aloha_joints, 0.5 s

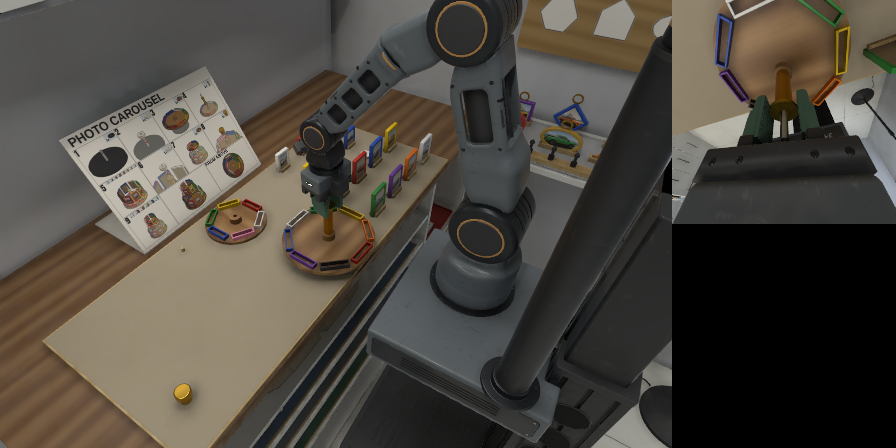R joints 1 11 130 -1 39 12, 391 -10 140, -1 -2 -100, -21 -98 2, 31. Torso joints 543. Base. Camera -9 590 770, 39 -61 -69, -85 -53 -1
[0.023, 0.190, 2.276, -0.024, 0.688, 0.206, 0.33, 0.543, 0.000, 0.000, 0.000]

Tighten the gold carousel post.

[0.035, 0.196, 2.268, 0.004, 0.698, 1.197, 0.29, 0.543, 0.000, 0.000, 0.000]
